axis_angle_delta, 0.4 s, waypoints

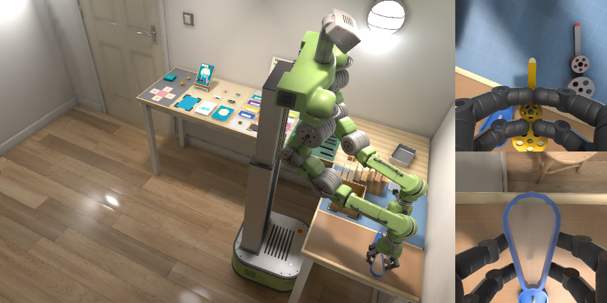R 471 -335 59, 0 0 -100, -100 5 0, 43, tips 18 -28 145, 18 31 146, -18 23 146, -18 -21 146. L 507 -118 66, -1 1 -100, 95 31 0, 0, tips 18 8 130, 18 -5 130, -18 -9 133, -18 9 133. Base. Camera 115 -1233 1301, -25 69 -68, 93 37 3

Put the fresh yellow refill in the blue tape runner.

right position: 0.0 0.0 0.0; gripper: 2.8; thumb: 0.0 3.2 -1.4; index: 0.0 -4.6 -2.2; middle: 0.0 -4.4 -2.5; ring: 0.0 4.1 -2.1
left position: -2.7 -6.8 -1.7; rotation: -0.02 0.00 -1.00 21.2; gripper: 0.0; thumb: 0.0 -0.1 -0.1; index: 0.0 0.2 -0.2; middle: 0.0 0.7 -0.4; ring: 0.0 -0.7 -0.4
base: 0.0 0.0 0.0
